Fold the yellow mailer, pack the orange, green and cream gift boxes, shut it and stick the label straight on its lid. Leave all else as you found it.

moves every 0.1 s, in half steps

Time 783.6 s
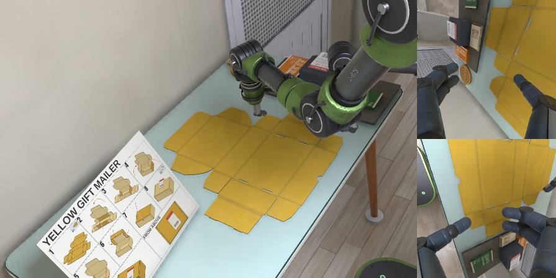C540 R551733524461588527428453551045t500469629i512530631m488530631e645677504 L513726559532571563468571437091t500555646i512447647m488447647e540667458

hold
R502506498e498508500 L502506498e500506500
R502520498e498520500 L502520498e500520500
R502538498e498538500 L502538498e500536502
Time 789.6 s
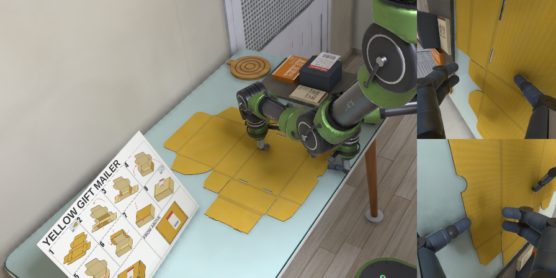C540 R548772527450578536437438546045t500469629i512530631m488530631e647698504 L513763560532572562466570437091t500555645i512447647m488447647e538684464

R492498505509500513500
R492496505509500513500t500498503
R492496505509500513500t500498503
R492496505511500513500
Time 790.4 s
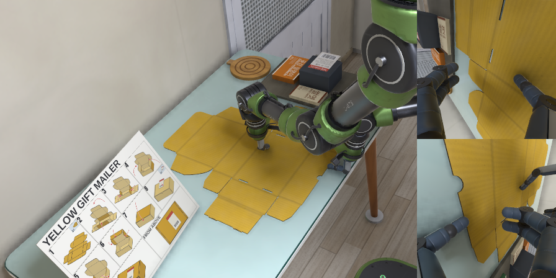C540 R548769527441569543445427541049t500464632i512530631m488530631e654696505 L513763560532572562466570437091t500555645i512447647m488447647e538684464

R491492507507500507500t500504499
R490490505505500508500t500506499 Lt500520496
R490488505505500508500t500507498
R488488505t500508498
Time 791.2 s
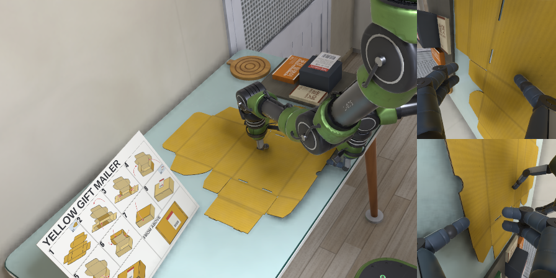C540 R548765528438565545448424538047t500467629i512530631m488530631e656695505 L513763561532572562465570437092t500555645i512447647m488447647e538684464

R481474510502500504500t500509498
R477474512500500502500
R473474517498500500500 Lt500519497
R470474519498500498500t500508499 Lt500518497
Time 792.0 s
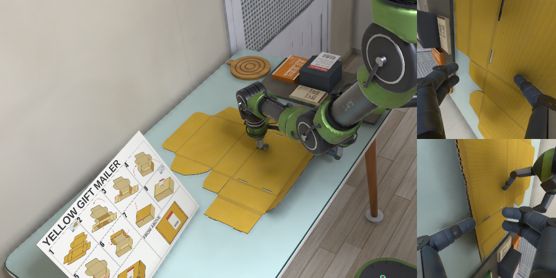C540 R543757532440568543445427540037t500476626i512530631m488530631e651697504 L513763561532572562465570438092t500555646i512447647m488447647e538684464

R505482491495500494500t500497504 L507522491t500517496
R534496475495502494500t500495503 L507506491
R553512463t500495501 L503488490
R553538463t500495500 L474482484492498501500
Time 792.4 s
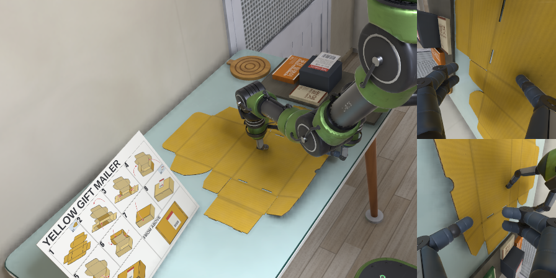C540 R548757528443571542443429542043t500471630i512530631m488530631e654696504 L513762560532572562466570437098t500561645i512447647m488447647e538685463

R541554470t500497499 L434486480483498508500t500513497
R522564482 L397492478473496513500t500506499
R506564495 L383498477469496515500t500491502
R496546500 L412498480475498512500t500485503
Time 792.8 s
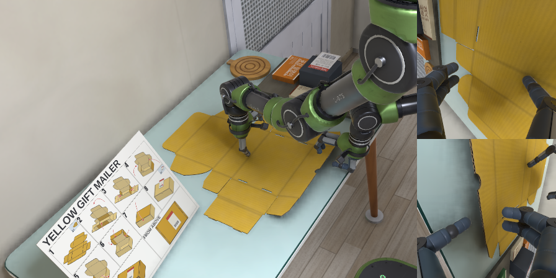C540 R551768525443570542443429542045t500469629i512530631m488530631e657695506 L496761556526582551463557426103t500566644i512447647m488447647e531678470

R496524502 L452498486t500486503
Lt500491501
L500498496
Lt500498500
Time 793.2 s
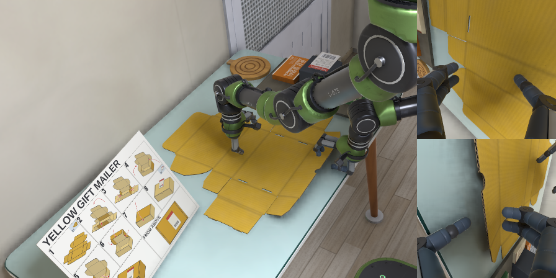C540 R551770525443571542443429542045t500468629i512530631m488530631e657695506 L493761555524585547462553424091t500555645i512447647m488447647e528673473

hold
hold
hold
R500500496
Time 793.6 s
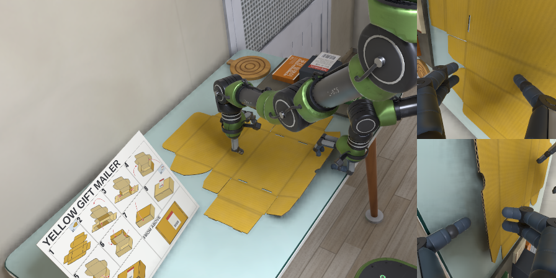C540 R551770526443571541443429542045t500468629i512530631m488530631e656695506 L492761555524585547462553424091t500554645i512447647m488447647e528673474

hold
hold
hold
R494502503t500503500i500497500m500497500
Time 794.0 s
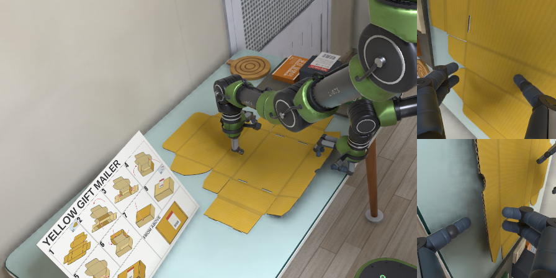C540 R551770525443571542443429542045t500469629i512530631m488530631e656695506 L493761555524585547462553424091t500554645i512447647m488447647e528673473

R487504507500498498500t500503499i500498499m500498499
R483504512t500503500i500497500m500497500
R481504514t500503499
R481504514500500498500t500509496i500493498m500493498
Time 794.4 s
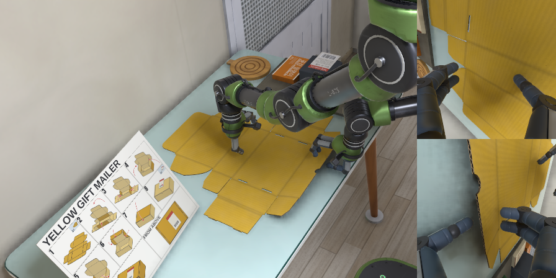C540 R548771528443571541442430542038t500472629i512527630m488527630e653696505 L492761555524585547462553424091t500554645i512447647m488447647e528673474

R481504512t500504500i500495500m500495500
R487502507t500503501
Rt500503500i500497500m500497500
Rt500500502i500499501m500499501
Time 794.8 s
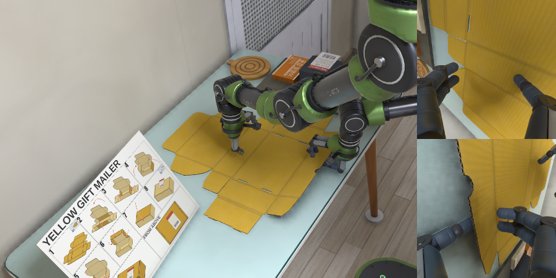C540 R546771529443572541442430542028t500478628i512522630m488522630e650697504 L492761555524585547462553424091t500554645i512447647m488447647e528673473

R500498500500498500500t500504499i500497499m500497499
Rt500501502i500498501m500498501
Rt500504501i500496501m500496501
Rt500504501i500496501m500496501
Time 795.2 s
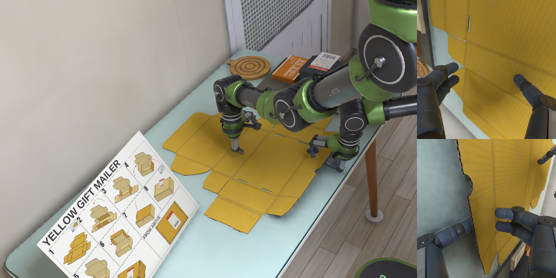C540 R546771529443572540441430541023t500480630i512520631m488520631e650697504 L493761555524585547462553424091t500554645i512447647m488447647e528673473

Rt500505500i500495500m500495500
Rt500499500i500495500m500495500
Rt500498500i500495500m500495500
Ri500495500m500495500
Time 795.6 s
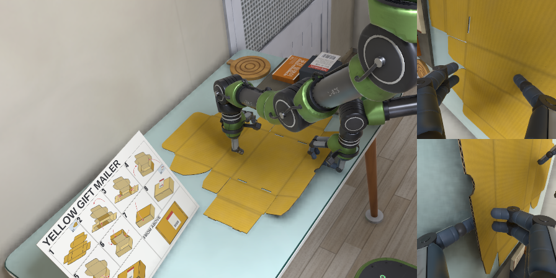C540 R546771529443572540441430541017t500481630i512514631m488514631e650697504 L492761555524585547462553424091t500554645i512447647m488447647e528673473

R502500498i500495500m500495500
Ri500495500m500495500
Ri500495500m500495500
Ri500495500m500495500
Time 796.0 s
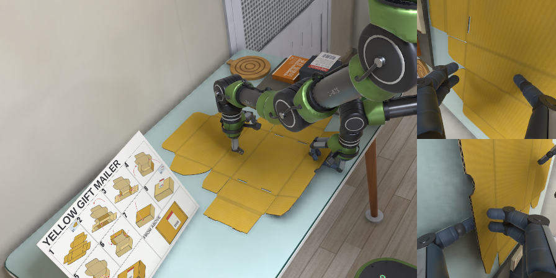C540 R546771529443572540441430541011t500480630i512508631m488508631e650697504 L492761555524585547462553424091t500554645i512447647m488447647e528673473

Rt500502499i500499499m500499499
Rt500510495i500495496m500495496
Rt500504500i500497500m500497500
Rt500501499i500499500m500499500
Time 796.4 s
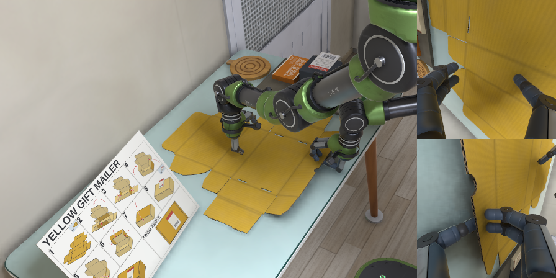C540 R546771529443572540441430541004t500484629i512505630m488505630e650697504 L492761555524585547462553424091t500554645i512447647m488447647e528673473

Rt500506496i500494497m500495497
Rt500514490i500490493m500490493
R500498496t500516489i500489492m500489492 L500498496
R501498490i500488493m500488493 L497498490498498502500
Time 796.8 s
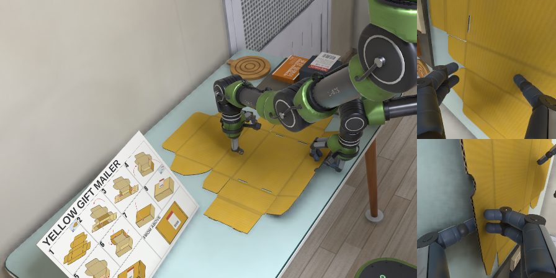C540 R546771529443571540442430541002t500486627i512505629m488505628e650697504 L492761555524585547462553424091t500554645i512447647m488447647e528673473

R504500482 L494498478
R509502467 L488498463496498502500
R512502453 L481498446492498503500
R514502440 L476498434490498505500
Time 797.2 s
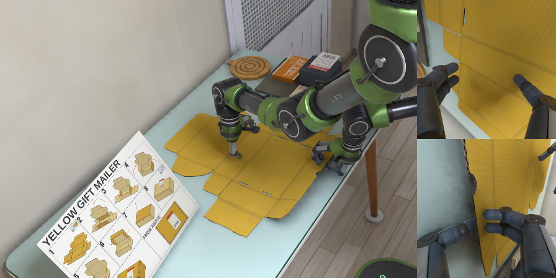C540 R547771524443571541442430541002t500486627i512505629m488504628e652697506 L490761549522587545462550422091t500554645i512447647m488447647e529677469

R514502434 L473498428490498505500
R514502434 L473500428490498505500
R512502439498500498500 L476500434490498505500
R509502451 L481500448
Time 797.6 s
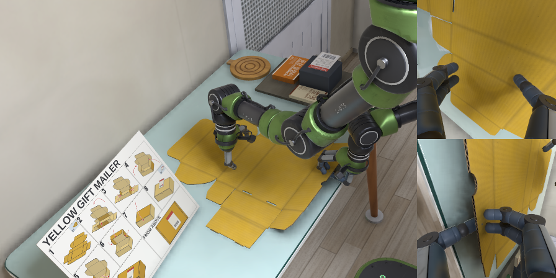C540 R549771513443571541442430541002t500486627i512505629m488504628e653697511 L485761537519590540461544419091t500554645i512447647m488447647e530683462

R507502463 L486498461494500503500
R504502478 L494498478
hold
hold
L500498498
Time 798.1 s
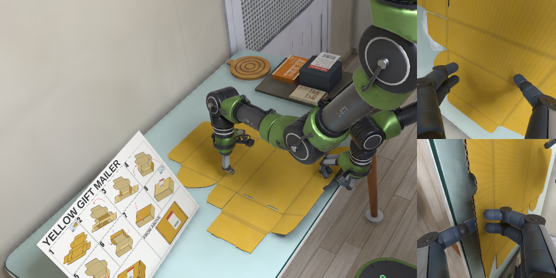C540 R549771510443571541442430542002t500486627i512505629m488504628e652697513 L484761533519591538461542418091t500554645i512447647m488447647e531685459

hold
R502502498500498498500
R502502498500494498500
R502502498500492498500t500511493i500490494m500491495
R502502498500492498500t500504498i500496498m500497499 L500504500
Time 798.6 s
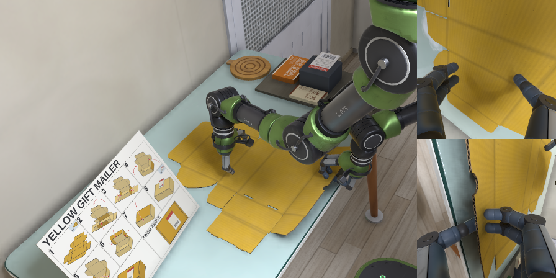C540 R549771510442571539441430540002t500486627i512505629m488504628e653696513 L484761533518591538461542418091t500554645i512447647m488447647e531685459

Rt500499500i500501500m500501500 L500508502500502500500
Rt500498500i500502500m500502500 L502514502
Rt500500499i500500499m500501500 L502516502
Rt500499499i500501499m500502500 L502518500
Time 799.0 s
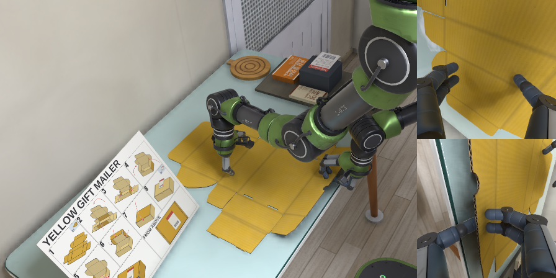C540 R549771509442572538440430539005t500484627i512506629m488505628e653696513 L484764534519591538460542419091t500554645i512447647m488447647e530684460

R500498500t500496500i500504500m500504500 L502518498
R490498505500506500500t500486501i500518501m500518501 L502516498
R479496510500510500500t500493502i500511502m500510502 L500516498
R471494517500510500500t500489501i500515501m500516501 L500516498
